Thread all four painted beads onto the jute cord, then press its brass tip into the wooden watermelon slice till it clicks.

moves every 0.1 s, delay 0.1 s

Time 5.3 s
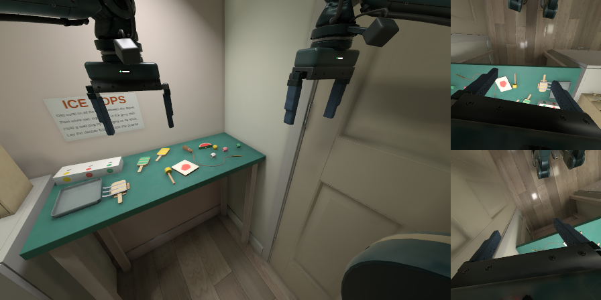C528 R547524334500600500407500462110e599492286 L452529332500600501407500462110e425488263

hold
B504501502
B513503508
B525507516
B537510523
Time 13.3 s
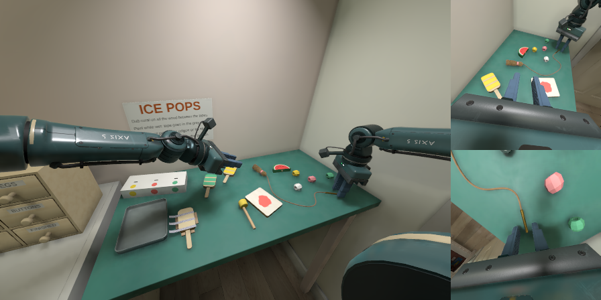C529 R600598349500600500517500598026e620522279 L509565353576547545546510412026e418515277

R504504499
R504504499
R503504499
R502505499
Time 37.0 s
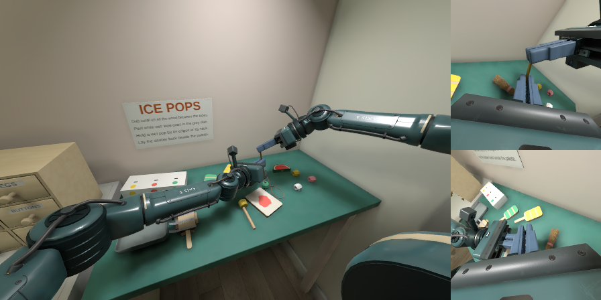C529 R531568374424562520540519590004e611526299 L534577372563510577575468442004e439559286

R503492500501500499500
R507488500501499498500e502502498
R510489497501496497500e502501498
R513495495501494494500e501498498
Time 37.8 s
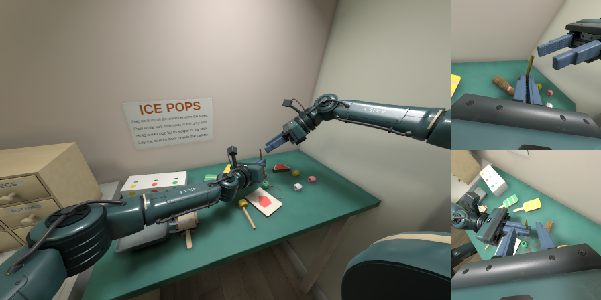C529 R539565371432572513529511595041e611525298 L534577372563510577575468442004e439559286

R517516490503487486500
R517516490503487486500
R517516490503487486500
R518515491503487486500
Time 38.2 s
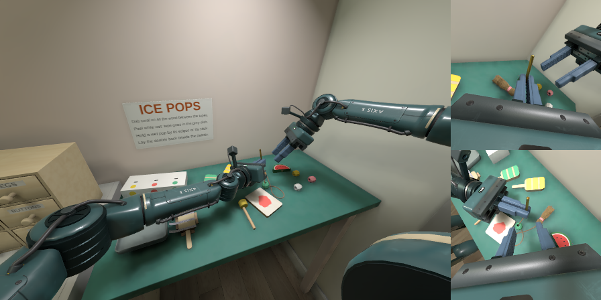C529 R546572366447585504511502599041e611523298 L534577372563510577575468442004e439559286

R518515491503487486500
R518515491503487486500
R518515491503487486500
R518515491503487486500
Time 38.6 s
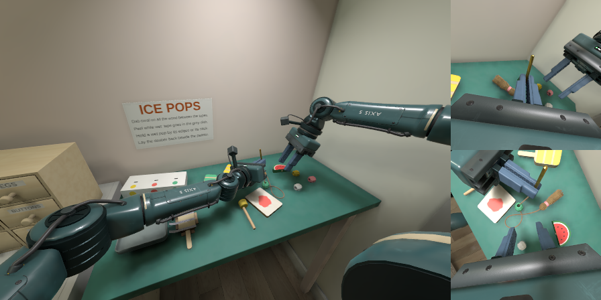C529 R554579362465594499491497600041e610522298 L534577372563510577575468442004e439559286

R518515491502487486500
R518514492502487487500
R518513492503488487500
R516512492503489488500
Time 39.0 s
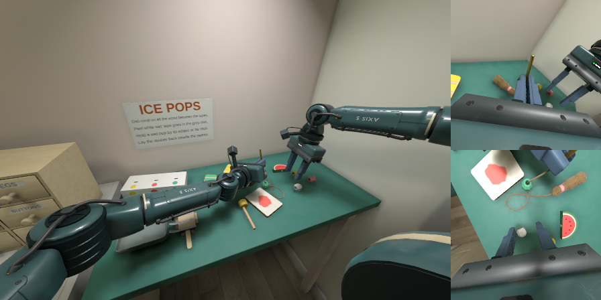C529 R562585358485599498471498596041e610521297 L534577372563510577575468442004e439559286

R512509495502491491500e502504499
R508506497501494494500
R504503498
hold
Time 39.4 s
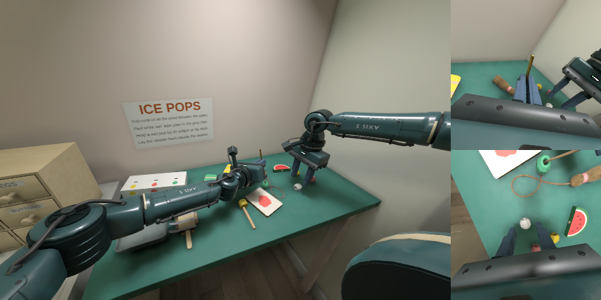C529 R567589356499600500458500591041e612523296 L534577372563510577575468442004e439559286

R500500500500500499500
hold
R500500500500500500500
hold
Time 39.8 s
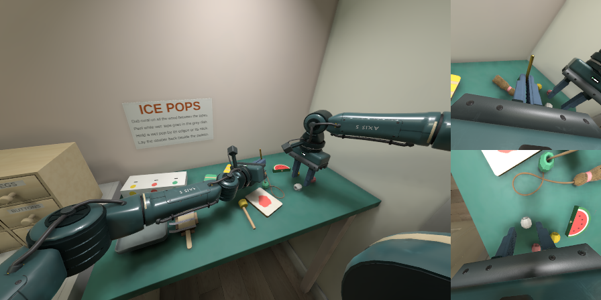C529 R568589356501600500457500590041e611522296 L534577372563510577575468442004e439559286

hold
hold
hold
R500505501500499500500
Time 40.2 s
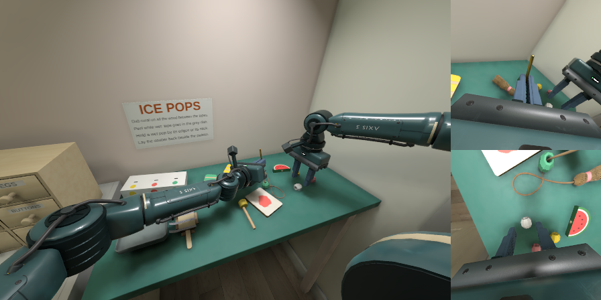C529 R568589356500600500457500591041e612523296 L534577372563510577575468442004e439559286

R500512501
R501518501500499501500
R501520500
R500517500500499500500
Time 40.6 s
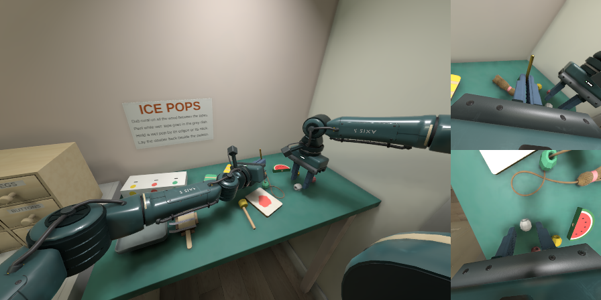C529 R568594356500600500456500590041e611524297 L534577372563510577575468442004e439559286

R499512500
R500506500
hold
hold
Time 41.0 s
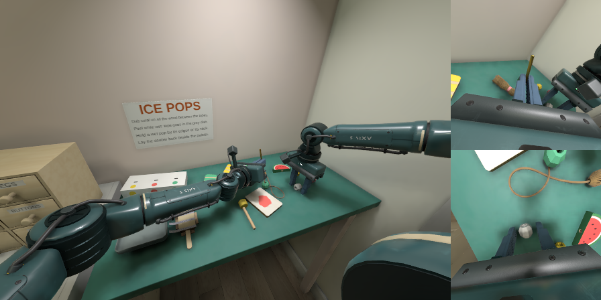C529 R568599356500600500456500590041e611524298 L534577372563510577575468442004e439559286

hold
hold
R500500500500500500460
hold
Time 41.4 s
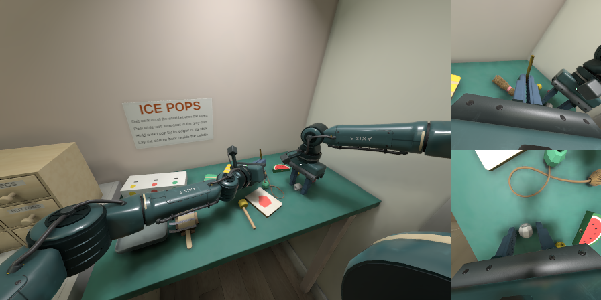C529 R568599356500600500456500590041e611525298 L534577372563510577575468442004e439559286

hold
hold
hold
R500497500500500501500
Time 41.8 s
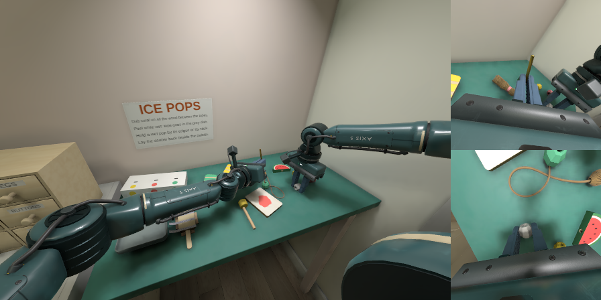C529 R568599356500600500456500590023e611525298 L534577372563510577575468442004e439559286

R499491500500501502500
R497484500499503504500
R495477501498505508500
R491477504498508512500
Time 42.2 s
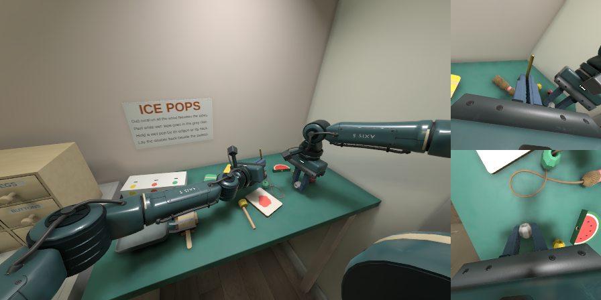C529 R567596356497600500457499590023e612525297 L534577372563510577575468442004e439559286

R487481506498509514500
R484485507498510515500
R483486507497510515500
R483486508497510515500
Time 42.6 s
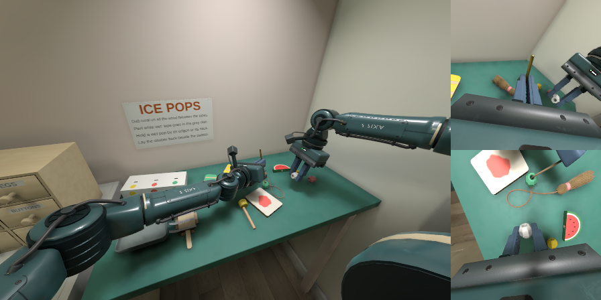C529 R562587358477597499470494595023e613526295 L534577372563510577575468442004e439559286

R483485508498510515500
R483485508498510515500
R484485508498510515500
R484485508498510515500
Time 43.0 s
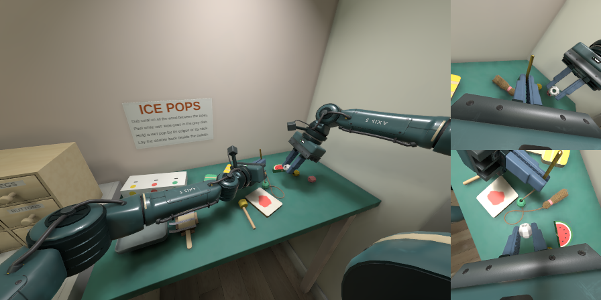C529 R555581362456590500486493599023e614528295 L534577372563510577575468442004e439559286

R484486508498509515500
R484485509498509515500
R484485509498510516500
R484484509497510516500
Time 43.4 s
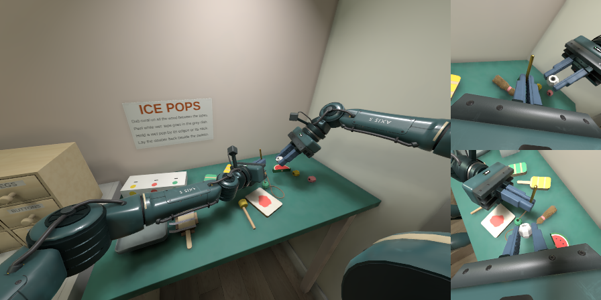C529 R548575365437578505502495600023e614530295 L534577372563510577575468442004e439559286

R484484509497510515500
R484484509498510515500
R485484509498510515500
R485484509498510515500
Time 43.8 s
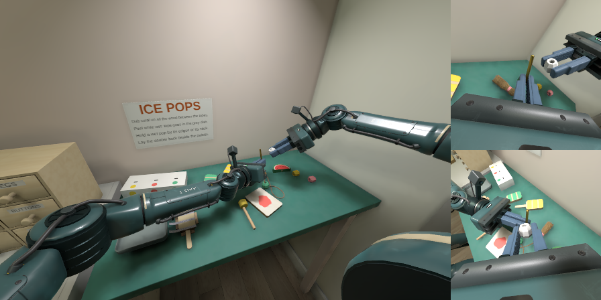C529 R541568369423562514518501598023e615532294 L534577372563510577575468442004e439559286

R485484509498510515500
R485485509498510515500
R486487509498509515500
R487493507498509514500
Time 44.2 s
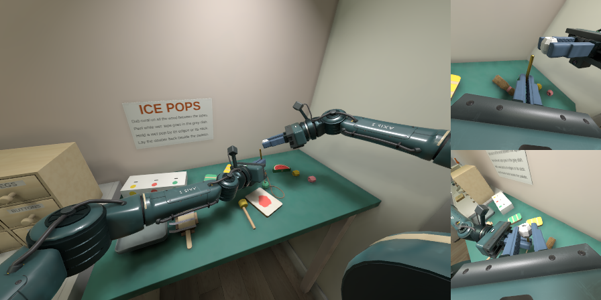C529 R534561373414544524532510594023e616534294 L534577372563510577575468442004e439559286

R489503505498508512500
R493507503499506509500
R497507501499503505500
R500504499
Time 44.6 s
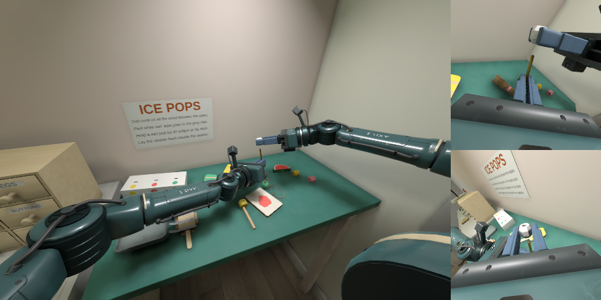C529 R529561376410529534540518590023e617537293 L534577372563510577575468442004e439559286

R500502499
hold
hold
hold
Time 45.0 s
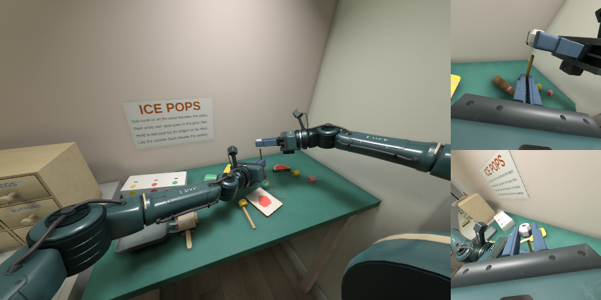C529 R529562376410527534540519589023e617538293 L534577372563510577575468442004e439559286

hold
R500502500
R501504499
R502507498501500500500
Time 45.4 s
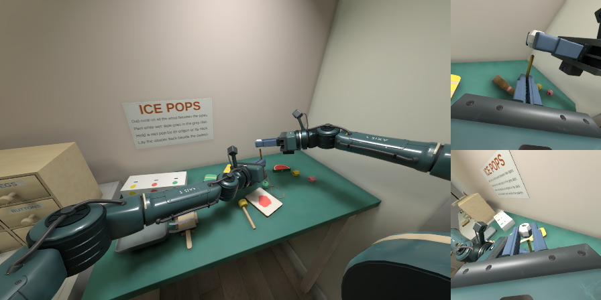C529 R529562376410528534540519590023e617538293 L534577372563510577575468442004e439559286

R502508498
R502510497
R502511497
R502511497
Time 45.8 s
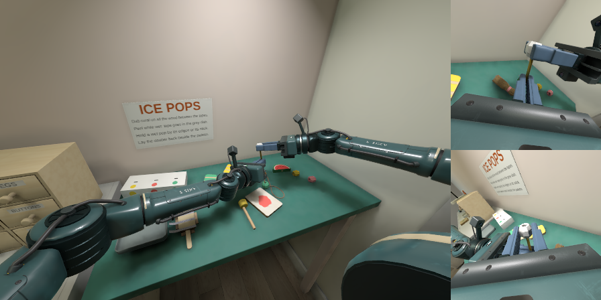C529 R530566374410527534540519590023e618540292 L534577372563510577575468442004e439559286

R502510497
R501506498
hold
hold
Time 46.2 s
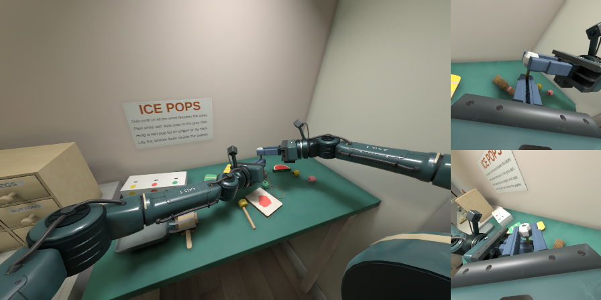C529 R531570373410527534540519590023e618541291 L534577372563510577575468442004e439559286

R500499501500500499510
R500498501
R500495501500500500500
R499494502
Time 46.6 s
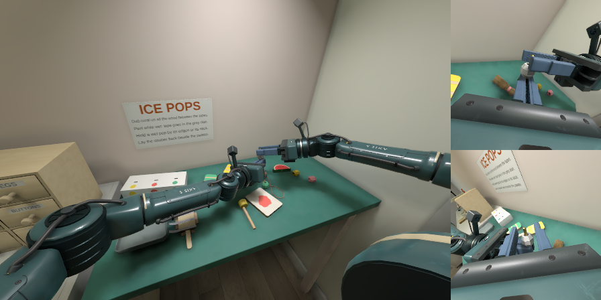C529 R531569374410528534540518590033e618541291 L534577372563510577575468442004e439559286

hold
R500499500
hold
R500500500
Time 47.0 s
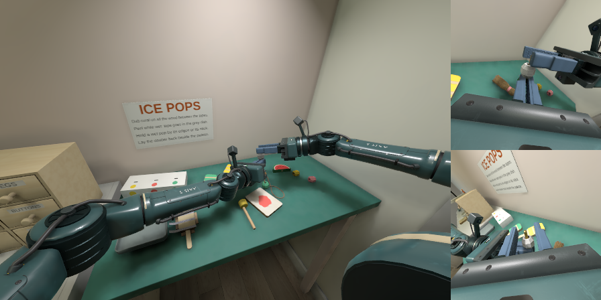C529 R531567374410528534540518590033e618540292 L534577372563510577575468442004e439559286

hold
R500500500500500500467
hold
hold
hold
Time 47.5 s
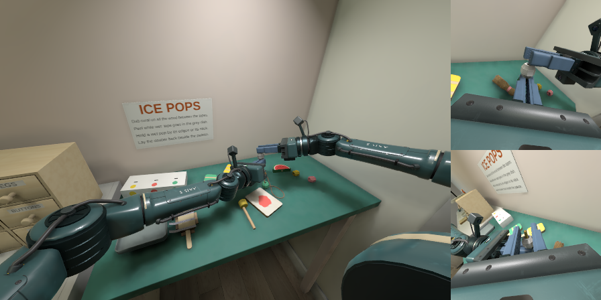C529 R531568374410528534540519590017e618540292 L534577372563510577575468442004e439559286

hold
hold
hold
hold
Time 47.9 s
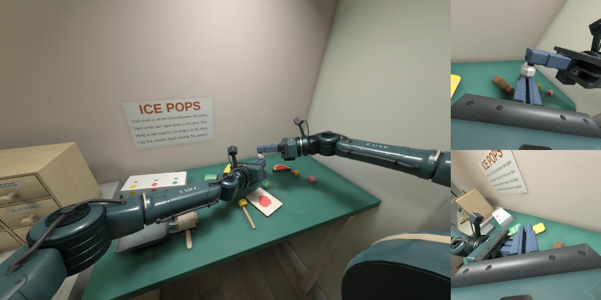C529 R530567374410528534540519590004e618540292 L534577372563511577575468442004e439559286

hold
hold
L500500500500500499533
L500499500
L499499499
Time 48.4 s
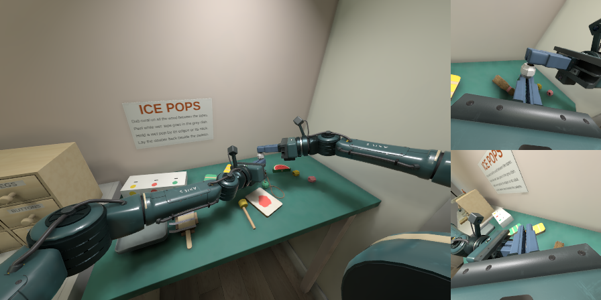C529 R531568374410528534540519590004e618540292 L534577372563510577575468442004e439559286

hold
hold
hold
hold
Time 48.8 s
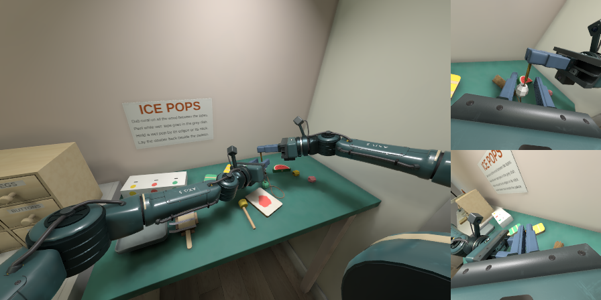C529 R531568374410528535540518590004e618540292 L534577372563510577575467442037e439559286

hold
hold
hold
hold
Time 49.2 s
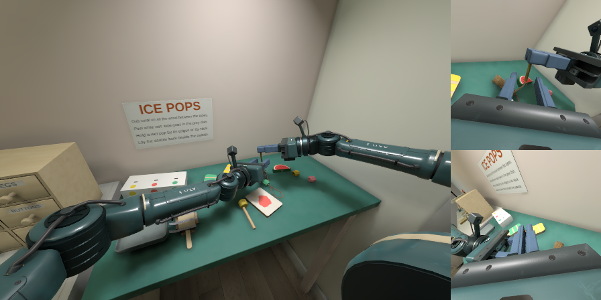C529 R531568374410528534540519590004e618540292 L534577372563510577575467442037e439559286

hold
hold
L500500500500500500463
hold
hold
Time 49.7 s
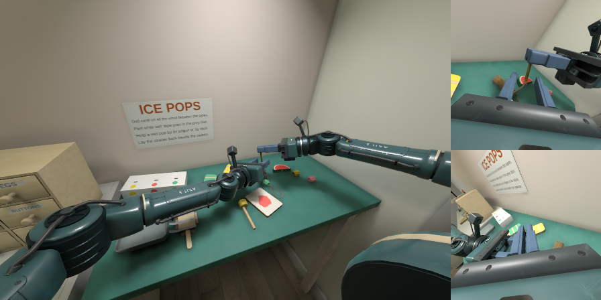C529 R531568374410528534540519590004e618540292 L534577372563510577575467442035e439559286

hold
hold
hold
hold
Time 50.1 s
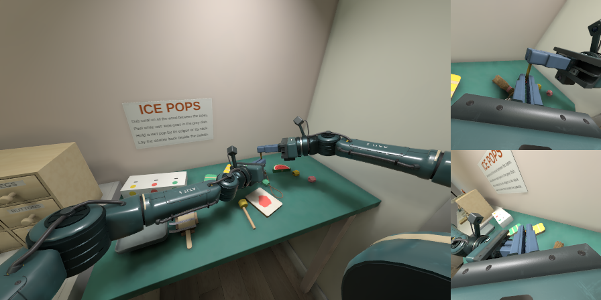C529 R531568374410528534540519590004e618540292 L534577372563510577575467442005e439559286

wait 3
R500499500500500500537
R501497500
R504492500
R507488500500500499500
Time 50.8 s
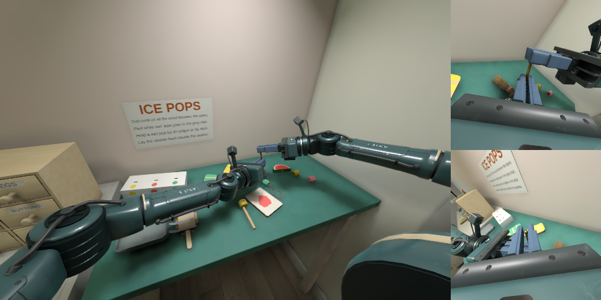C529 R531567374410528534540519590014e618540292 L534577372563510577575467442004e439559286

R510488500500498496500
R514493499500496493500
R517501497501494489500
R519509496501493486500
